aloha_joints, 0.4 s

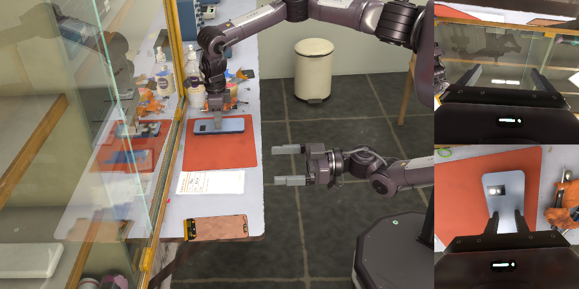R joints 116 81 -128 70 -79 7 122, 399 -613 777, 1 -1 -100, -69 -72 0, 34. L joints 80 -3 -128 85 46 -45 -101, 511 -251 859, 72 -69 0, 69 72 0, 110. Torso joints 594. Camera 1149 345 1555, -50 -65 -58, -75 66 -9
[1.389, -0.060, -2.239, 1.487, 0.799, -0.788, -1.756, 1.00, 2.023, 1.419, -2.241, 1.227, -1.376, 0.129, 2.135, 0.31, 0.594]

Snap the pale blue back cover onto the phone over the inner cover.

[1.387, -0.061, -2.230, 1.478, 0.779, -0.783, -1.745, 1.00, 1.971, 1.399, -2.261, 1.210, -1.316, 0.159, 2.146, 0.31, 0.592]
